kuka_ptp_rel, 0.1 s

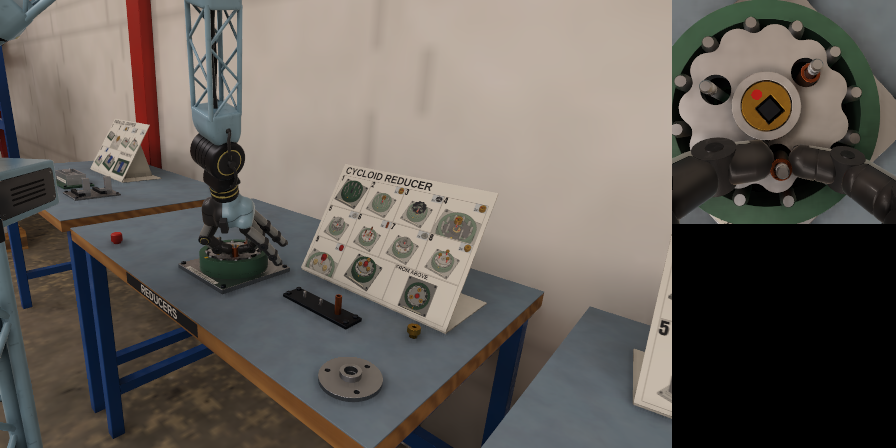R joints 86 44 28 136 -19 -9 43, 386 -395 62, 42 -5 -91, -3 -100 5, 9, tips 0 -19 158, 30 111 168, 0 13 159, -30 101 173. Torso joints 570. Camera -581 -553 432, 95 -8 -29, -7 -100 5

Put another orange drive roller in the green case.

PTP_REL {A1 -0.09, A2 0.16, A3 -0.10, A4 -0.08, A5 0.01, A6 -0.08, A7 -0.05}
GRIP(0.0)
SET_ring({ring_x 0.0, ring_y -1.0, ring_z 0.5})
